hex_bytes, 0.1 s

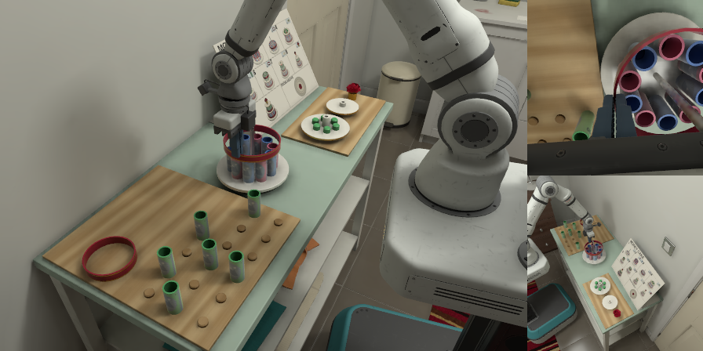R -64 574 824, 0 100 0, 49 0 87, 2. Base. Camera 1447, 0 62 79, 100 0 0

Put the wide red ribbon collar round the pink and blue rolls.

7FF801834800800800FFC800800800
